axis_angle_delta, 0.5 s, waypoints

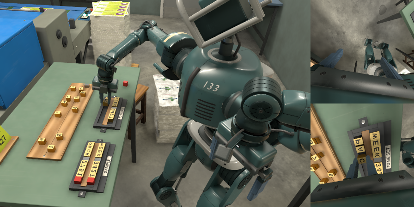R 281 -434 932, 8 -6 -100, -83 55 -10, 23. L 223 273 1193, 0 0 -100, 0 -100 0, 110. Base. Camera 548 459 1639, -41 -67 -62, -87 50 4

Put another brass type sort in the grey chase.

right position: -0.5 -0.4 -0.9; rotation: 0.49 -0.87 0.00 0.5; gripper: 1.3
left position: 0.0 0.0 0.0
base: 0.0 0.0 0.0
